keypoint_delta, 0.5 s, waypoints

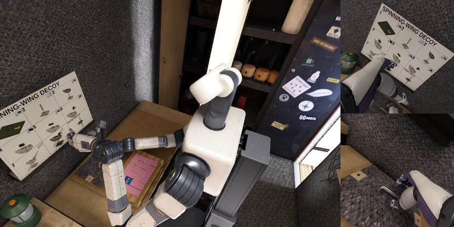R -343 1004 730, -33 94 4, -91 -33 25, 38, tips 15 20 124, 21 73 125, 4 74 125, -12 74 122, -28 75 109. L -330 620 588, -25 36 90, 96 3 26, 96, tips 15 12 123, 21 -106 124, 4 -106 125, -13 -107 122, -28 -104 102. Base. Camera 1841, 4 65 76, 100 -7 0

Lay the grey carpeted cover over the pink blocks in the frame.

R489532501485495505513504497t500508500i500492500m500492500r500488500l500490500 L500500500 B500500500
